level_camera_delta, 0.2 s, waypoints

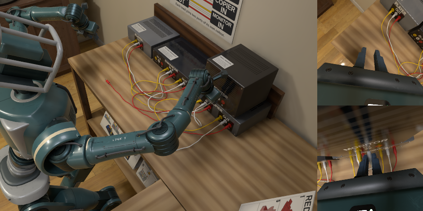R 245 858 832, 42 86 30, 57 1 -82, 11. L -304 789 1181, 18 86 47, 93 0 -36, 23. Base. Camera 993, 1 73 68, 100 -2 0

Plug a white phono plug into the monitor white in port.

R510499508500500499489 L500500500 B500500500
